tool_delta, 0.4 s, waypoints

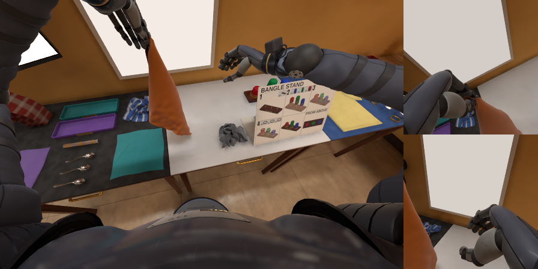R 80 283 432, -65 75 12, -22 -34 91, 37, tips 15 21 124, 21 73 125, 4 73 126, -13 73 122, -28 75 109. L -151 178 410, 18 97 17, 23 13 -97, 0, tips 15 -50 122, 23 -55 127, 5 -39 121, -12 -47 122, -28 -49 109. Base. Head -3 58. Camera 1427, 0 85 53, 100 0 0

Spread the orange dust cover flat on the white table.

R492492509498511506500t500499500i500500500m500500500r500500500l500500500 L503498488503492501500t505467478i496529486m501504498l500499500 B500500500
